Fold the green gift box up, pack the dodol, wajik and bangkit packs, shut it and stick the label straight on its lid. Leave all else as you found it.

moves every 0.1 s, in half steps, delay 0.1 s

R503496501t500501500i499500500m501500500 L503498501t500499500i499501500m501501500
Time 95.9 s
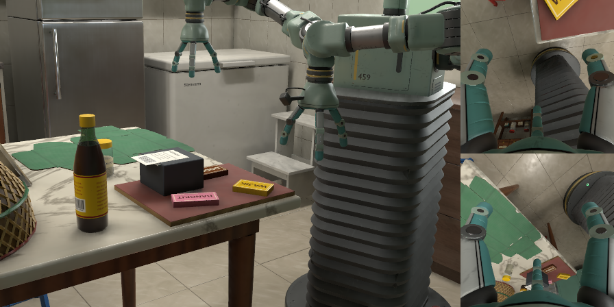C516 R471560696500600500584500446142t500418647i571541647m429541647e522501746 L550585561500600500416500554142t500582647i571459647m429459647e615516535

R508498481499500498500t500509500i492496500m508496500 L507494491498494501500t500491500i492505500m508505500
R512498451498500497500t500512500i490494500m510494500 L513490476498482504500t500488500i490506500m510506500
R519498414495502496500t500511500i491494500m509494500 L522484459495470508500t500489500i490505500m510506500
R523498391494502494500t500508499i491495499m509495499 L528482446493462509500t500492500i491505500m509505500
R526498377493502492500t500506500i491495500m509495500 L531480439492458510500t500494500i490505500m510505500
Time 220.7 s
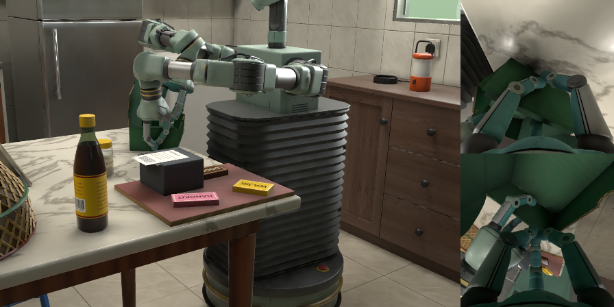C516 R455591653477588459597524498000t500495647i500504643m492501648e434535738 L447609645507598519457521412015t500515645i493504642m481486646e511552617

Rt500503498i504498501m507498496
Ri504498501 Lt500492496i493503495m509509495
Lt500483490i483509484m520515487
Lt500480488i480510480m524517484
Lt500488494i488505490m516512491
Lt500496498i499499500m507506496
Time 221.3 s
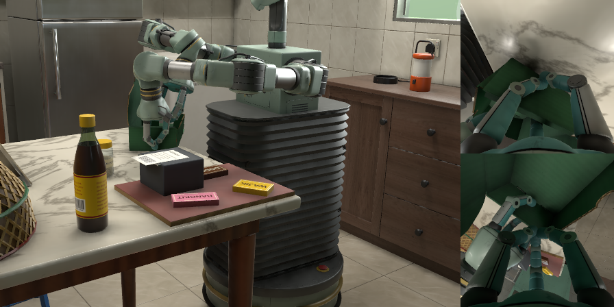C516 R455591653477588459597524498000t500492647i503504643m491502648e434535738 L447609645507598519457521412015t500512643i488507638m483488644e511552617

Lt500505503i510492510m497501501
Rt500504497 Lt500506503i511492510m496500502
Lm497501501
Rt500504498m507498497
Rt500504498
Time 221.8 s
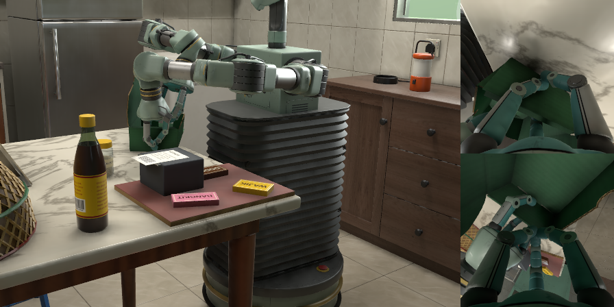C516 R455591653477588459597524498000t500492647i503504643m491501648e433535738 L447609645507598520457521412018t500515645i490506640m480486646e512552617

Lt500499499i504497503
Lt500494498i498501499m506506497
Lt500485492i488507489m518513490
hold
Lt500493497i497502497m508507496
Lt500501501i505496504m499501500
Li506496505m498501501
hold
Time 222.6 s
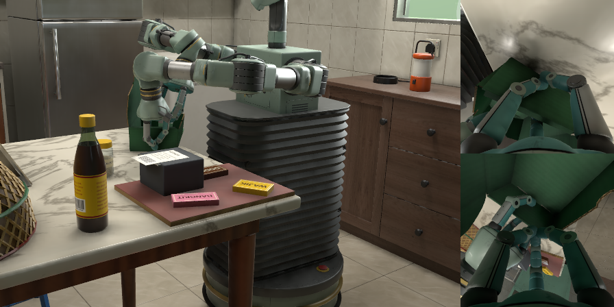C516 R455591653477588459597524498000t500492647i504504644m491501648e433535738 L447609645507598519457521412016t500514645i490506640m481487645e511552617

Lm500502500
hold
hold
Rm506498497
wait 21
R499494503499500491500m506499497 L502496503501494497500
R497492507499502482500 L502496503501488497500
R493492509497502472500 L502498503501480495500
R495492510495502468500 L503498505501474495500
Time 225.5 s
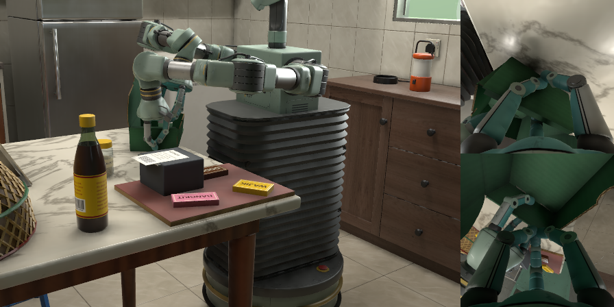C516 R455590654483589459598517497000t500492647i504504644m491502648e432536739 L447609645508598520462522410017t500515646i491505641m480486646e511552618

R495492510495502464500 L503498505501472495500
R496490512495504464500 L503496505501470495500
R495490510496504463500 L503496505501472495500
R495490510496504465500 L503496505500470493500
R495492510498502469500 L503498505500470493500
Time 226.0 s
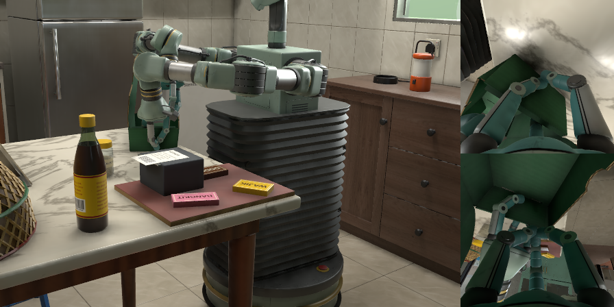C516 R454589656507589456599489494000t500492647i504504644m491502648e426545746 L447608646507597523483524405018t500515646i491505641m480485646e512554617

R496494509496502474500 L502498503500470493500
R499494505 L504498502501472495500
Rt500503498 L504496502501472495500
L504496502501476495500
R501498502500500500500 L502496503502480496500
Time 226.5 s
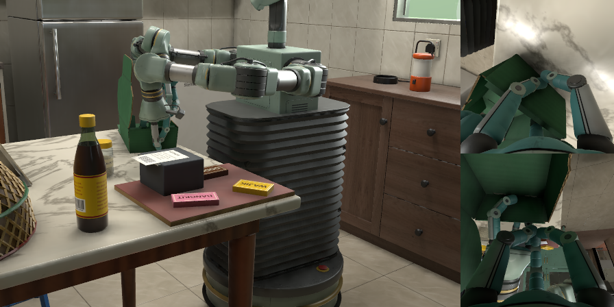C516 R454588657519587454597475494000t500492647i504504644m491502648e424551750 L448608646507596526506525403018t500515646i491505641m479484646e513555616

Rt500504498 L502498503501488497500
hold
hold
hold
Rm506498497
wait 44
Ri501497500
hold
hold
Ri501498500
hold
hold
R514502496500502500500
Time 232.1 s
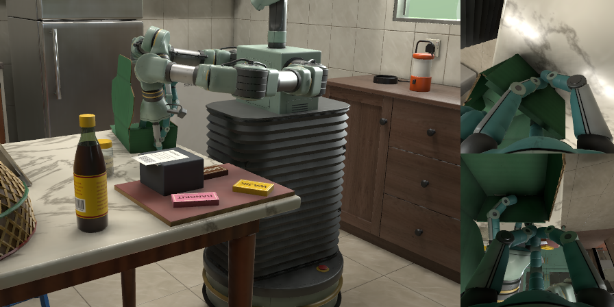C516 R454588657519587454597475494000t500492647i504504644m491501648e424551750 L448608647506596527512526404018t500515646i491506641m479484646e513556616

R526508489
R528518488500502500500
R518524491
R508524498
R503522501
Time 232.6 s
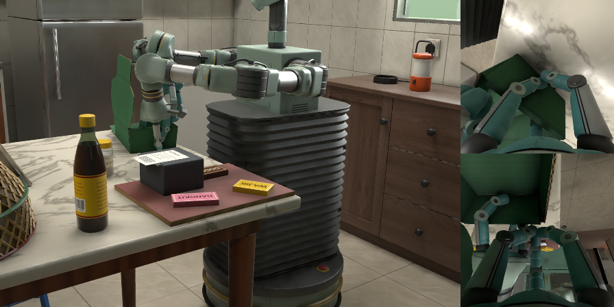C516 R458592654519587454597475492000t500492647i504504644m491501648e424553747 L448608647506596527512526404018t500515646i491506641m479484646e513556616

R502518503
R502522503t500512493i491492493m517492488
R503526505t500520487i481486483m527485477
R504530502t500523484i477483478m531483471
R505526501t500521485i478483479m530483472
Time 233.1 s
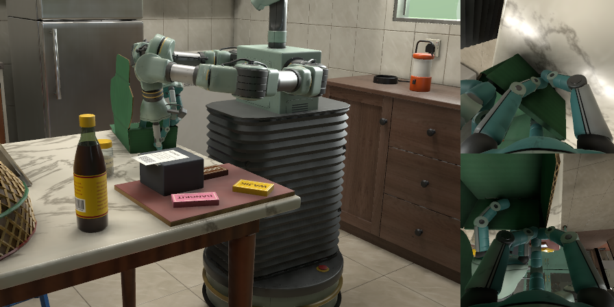C516 R457594655518586452597476492000t500495644i502505642m493502647e424555748 L448608647506596527512526404019t500516646i492506641m479485646e513556616

R507524500503500498500i479483480m530484473
Rt500519486i480484481m529485473
Rt500518486i481484481
Rm528485473
Rt500517487i482485482m528486474
Rt500516487
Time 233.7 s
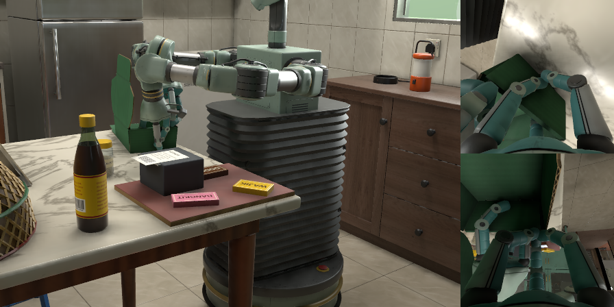C516 R457595655518586452597476492000t500496642i500506641m492502646e424556748 L448608647506596527513526404019t500516646i492506641m479485646e513556616

Ri483486483m527487476
Rt500515490i484486486m527487478
Rt500513494i487488491m524489484
R507516500t500510497i491490495m520491489
Rt500508499i494491498m517493492
Rt500509498i492490496m518492490
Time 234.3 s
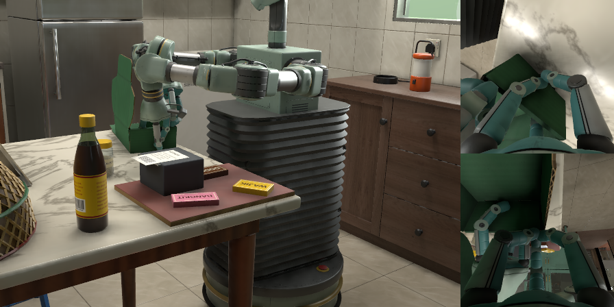C516 R457595655518586452597476492000t500496642i501507641m492502646e424556748 L448608647506596527512526404019t500516646i492506641m479485646e513556616

Rt500510496i491489494m520491488
Rt500511495i489488492m521489486
Rt500512494i488487491m522489485
Rt500513493i487486490m523488484
Rt500513493i487486490m524488483
Rt500514492i486486489m525487482
Ri485486488m525487481
Rt500514491i485486487m526487480
Rt500514490i484485486
Rm527487479
Rt500514490i483485485m528487478
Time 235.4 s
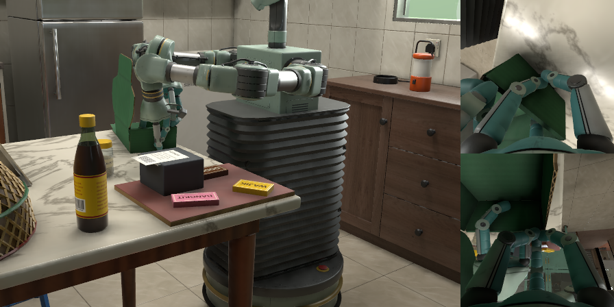C516 R457594655518586452597476492000t500498643i500508642m492503647e424556749 L448608647506596527512526404019t500516646i492506641m479485646e513556616

Rt500516489i482484484m529486476
Rt500517489i481483483m530485475
Rt500519488i480482482m531484474
Rt500520488i479481481m532484473
Rm533483472
Rt500521487 Li504496503
Rm534483472
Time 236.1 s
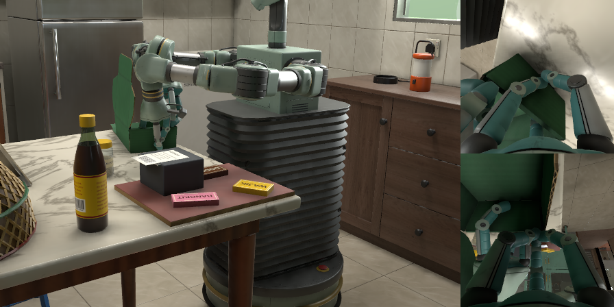C516 R457594655518586452597476492000t500498643i499508642m492503647e424556748 L448608647506596527512526404019t500516646i492506641m479485646e513556616

Ri479480480
Ri479479480
Rt500521487m535482471
hold
hold
Rm535482470
Rt500521486
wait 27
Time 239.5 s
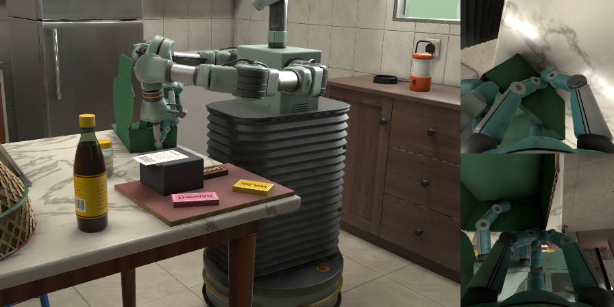C516 R457594655518586452597476492000t500499644i499508643m492503648e424556749 L448608647506596527512526404019t500516646i492506641m479484646e513556616

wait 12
R511524498
R510528497 L499500503
R510532497
R511536496t500518489i482480484m532484475
Rt500514492i487483488m527486480 L499500503
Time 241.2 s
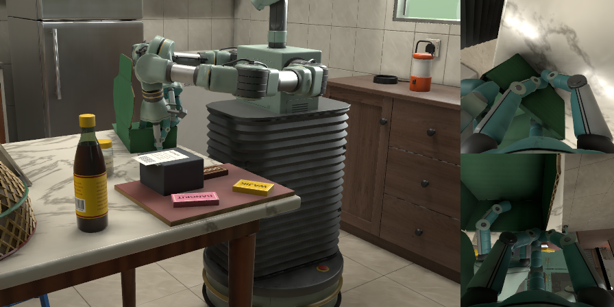C516 R456595655517586452597476492000t500499644i499509643m492503648e423556749 L448609647506596527512526404019t500516646i492507641m479484647e513556615

Rt500513493i487483489m527486481
R512532497506500499500t500510495i491485492m523489485 L499500503
Rt500506498i496488496m518492490
Rt500503500i500491500m513495494
Ri500490499 L499500503
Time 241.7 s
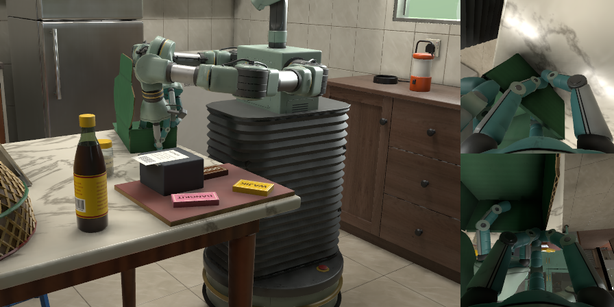C516 R457595655517586451597476491000t500499644i500510644m491504649e423556749 L448609646506596527512527404020t500516646i492507641m479484647e513556615

hold
Ri499489498m514493492
Rt500504498i497489497m515492491
Rt500505498i496488496m517492490
Rt500506497m518491489
Rt500507497i494487495m519491489
Rt500508496i493486494m520490487
Rt500507497i494487495m519490488
Rt500503500i500490499m514494493
Rm513494493
hold
Rt500504499i498489498m515493492
Rt500505498i497488497m516492491
Ri496488496m517492490
Rt500506497i495487495m518491489
Rt500507496i494487494m519490488
Rt500508496i493486494m520490487
Rm521489487
Rt500504499i498489498m515493492
Rt500503500i500490499m513494493
hold
R510530497t500503499i499489498m514493492 Lt500499499i507494504
R511524496t500504498i497489497m515493491 Lt500502500i517488506
R511518496t500505498i496488496m517492490 L498500504498506501500t500505501i525484506m502505500
R511512496t500506497m518491489 L498498504498514504500t500505501i523485506m502505500
R509506495t500507497i494487495m519491489 L496496505496524505500i525481505m502506500
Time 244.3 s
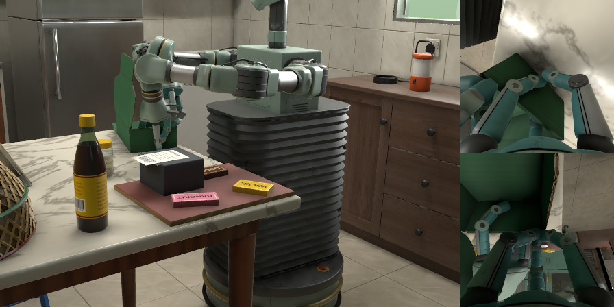C516 R457595655517586452597476491000t500499644i500510644m491504649e424556748 L448609646506596527511527404017t500518646i499505642m480484646e513556616

R509502495t500508496i493486494m520490488 L494494506497532507500t500502500i521483504m501506500
Rt500509495i492486493m521490487 L494494506497536507500i519483503m500506500
Rt500511494i491486492m521489486 L494492506496538509500i515485502m500506499
Ri490486491m522489485 L494492506496538509500i509487501
R503504501t500512493i489485490m523489484 L493490504496538509500i504490501
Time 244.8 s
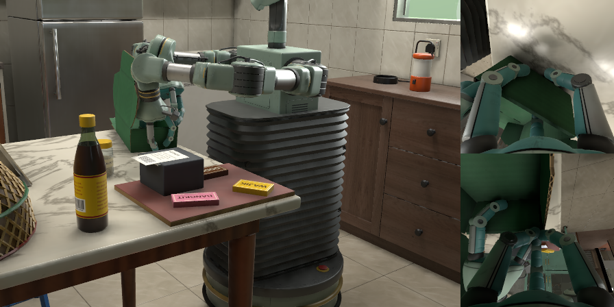C516 R458594654518587453597476491000t500497645i500508644m491503649e424555747 L446609646508597525487526404032t500522647i527490646m481490647e511554617

Rt500513492i488485490m525489483 L493492504498538508500i498492501
Rt500514492i486488489m525488482 L492492502498538508500i495494501m500498500
R504496502t500510494i490490492m521491486 L491494501498538508500i493497501
R504484502t500499498i500496498m510498493 L491492501498538508500i491500500
R502472503t500488501i510502502m497505497 L494494501498536508500i491504499
